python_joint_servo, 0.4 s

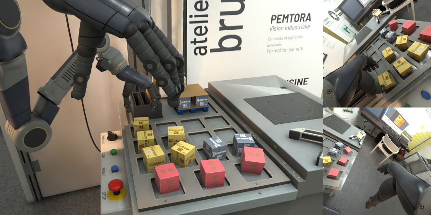R joints -83 78 47 113 -79 -100 -20, 398 -24 1040, 0 0 -100, 100 0 0, 96, tips 15 -12 123, 21 106 124, 4 106 125, -13 107 122, -28 104 102. L joints 82 9 -35 120 28 -96 -29, 356 393 807, 0 0 -100, -100 -10 0, 58, tips 15 -11 125, 21 -83 126, 4 -84 125, -13 -84 121, -28 -86 110. Torso joints 495. Base. Camera 458 -308 1157, -5 89 -44, 100 4 -2
right.servo_j([-1.446, 1.366, 0.818, 1.977, -1.387, -1.747, -0.354])
right.gripper.move(0.096)
right.move_thumb(0.015, -0.012, 0.123)
right.move_index(0.021, 0.106, 0.124)
right.move_middle(0.004, 0.106, 0.125)
right.move_ring(-0.013, 0.107, 0.122)
right.move_little(-0.028, 0.104, 0.102)
left.servo_j([1.430, 0.159, -0.610, 2.097, 0.495, -1.674, -0.509])
left.gripper.move(0.058)
left.move_thumb(0.015, -0.011, 0.125)
left.move_index(0.021, -0.083, 0.126)
left.move_middle(0.004, -0.084, 0.125)
left.move_ring(-0.013, -0.084, 0.121)
left.move_little(-0.028, -0.086, 0.110)
torso.move(0.495)
base.move(0.000, 0.000, 0.000)

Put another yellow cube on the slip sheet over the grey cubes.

right.servo_j([-1.446, 1.366, 0.818, 1.977, -1.386, -1.746, -0.353])
left.servo_j([1.438, 0.092, -0.607, 2.082, 0.463, -1.630, -0.569])
left.move_middle(0.004, -0.083, 0.125)
